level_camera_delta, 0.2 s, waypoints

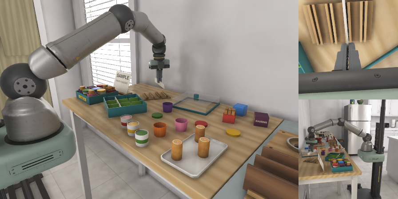R 56 230 1045, 2 100 2, 97 -2 26, 2. Base. Camera 339, 0 31 95, 100 1 0

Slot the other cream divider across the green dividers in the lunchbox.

R458483459501498501498 B500500500
